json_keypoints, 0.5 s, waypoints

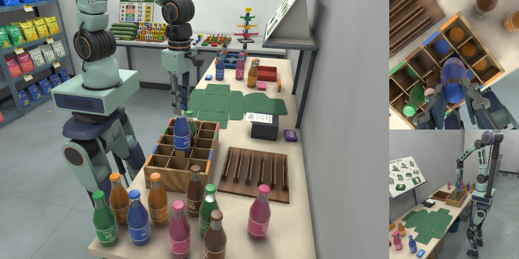R 374 -111 271, 0 0 -100, -34 -94 0, 26. Base. Camera 617 -853 655, -22 83 -52, 97 26 0
{"arm": {"points": [374.8, -110.6, 391.2, 382.0, -89.4, 271.2, 366.5, -132.2, 271.3]}, "base": [0.0, 0.0, 0.000]}

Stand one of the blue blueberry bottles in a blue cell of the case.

{"arm": {"points": [374.6, -111.0, 319.2, 379.9, -95.3, 199.2, 368.4, -127.0, 199.3]}}
